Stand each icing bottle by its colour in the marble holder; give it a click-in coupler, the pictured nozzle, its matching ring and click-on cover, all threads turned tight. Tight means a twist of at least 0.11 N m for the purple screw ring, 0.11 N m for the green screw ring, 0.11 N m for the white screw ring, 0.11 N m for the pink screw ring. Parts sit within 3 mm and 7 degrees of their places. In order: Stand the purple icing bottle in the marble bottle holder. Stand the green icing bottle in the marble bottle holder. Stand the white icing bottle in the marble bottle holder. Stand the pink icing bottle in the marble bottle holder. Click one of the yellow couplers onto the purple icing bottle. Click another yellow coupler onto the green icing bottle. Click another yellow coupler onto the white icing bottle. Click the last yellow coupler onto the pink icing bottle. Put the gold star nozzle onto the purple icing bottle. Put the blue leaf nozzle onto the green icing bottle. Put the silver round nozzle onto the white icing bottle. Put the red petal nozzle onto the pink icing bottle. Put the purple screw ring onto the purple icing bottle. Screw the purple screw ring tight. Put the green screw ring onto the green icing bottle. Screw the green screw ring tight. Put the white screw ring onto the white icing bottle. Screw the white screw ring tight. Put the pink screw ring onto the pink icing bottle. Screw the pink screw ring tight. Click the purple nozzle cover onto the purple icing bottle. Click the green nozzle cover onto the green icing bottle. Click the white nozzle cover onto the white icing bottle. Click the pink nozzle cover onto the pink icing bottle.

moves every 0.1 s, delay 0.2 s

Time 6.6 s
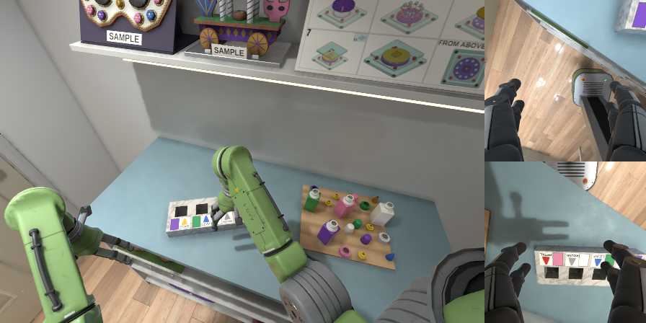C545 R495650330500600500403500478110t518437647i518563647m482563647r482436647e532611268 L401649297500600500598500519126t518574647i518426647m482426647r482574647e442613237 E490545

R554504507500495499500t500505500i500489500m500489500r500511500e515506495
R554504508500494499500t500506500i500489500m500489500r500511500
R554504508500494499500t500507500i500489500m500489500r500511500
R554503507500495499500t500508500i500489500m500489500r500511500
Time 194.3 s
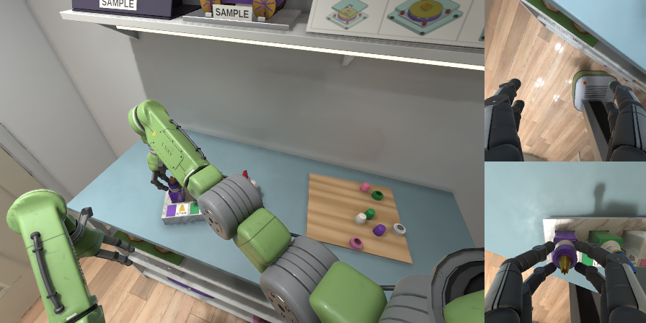C545 R441636355500600500598500518028t519478647i518522647m482522646r482478647e494585299 L401651297500600500598500519126t518574647i518426647m482426647r482574647e442616237 E490545

Rt500503500i500497500m500498500r500503500
Rt500505500i500495500m500496500r500505500
Rt500505500i500495500r500505500
Rt500505500i500495500m500496500r500505500
Rt500505500i500495500m500496500r500505500
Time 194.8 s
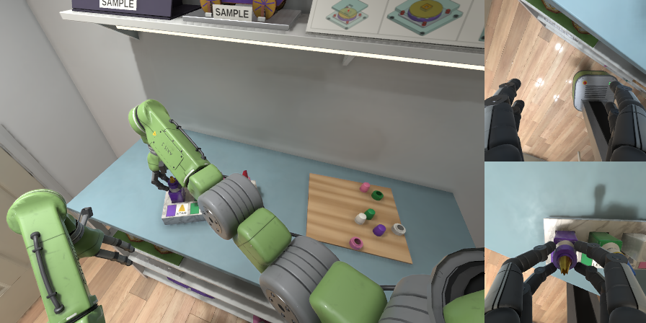C545 R441636355500600500598500519024t519480647i518520647m482521646r482480647e494585299 L401651297500600500598500519126t518574647i518426647m482426647r482574647e442616237 E490545

Rt499500500i500499500m500496501
Rm500496501r500500499
Rt500505498i500493497m500495498r500506497
Rt500510496i500487495m500491495r500512495
Rt500511496i500487495m500491495r500513495
